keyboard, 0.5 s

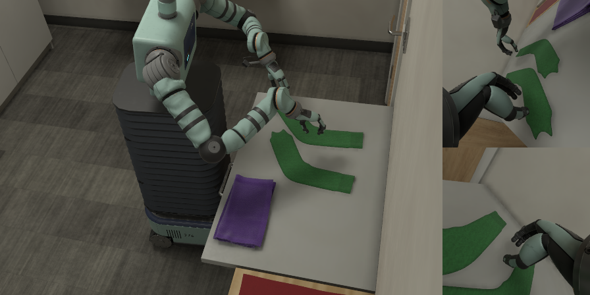R 190 1434 1404, 13 99 -1, 98 -13 -17, 30, tips 13 19 104, 18 61 105, 3 61 105. L 86 1434 1636, 12 99 -7, -62 13 77, 28, tips 13 -19 104, 18 -60 105, 4 -59 105. Base. Camera 2320, -7 73 68, 100 10 0

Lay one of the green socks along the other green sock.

R> d79 r4 s108 i1 e7 j6 L> a2 r6 s110 i4 e18 j4
